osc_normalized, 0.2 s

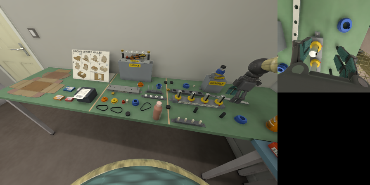R 581 -700 1001, 1 0 -100, -91 42 0, 80. Base. Camera 134 -10 1456, 76 -4 -65, -5 -100 0

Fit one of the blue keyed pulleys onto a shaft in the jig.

[-0.219, -0.100, -0.035, 0.000, 0.000, 0.000, -0.43, 0.000, 0.000, 0.000]
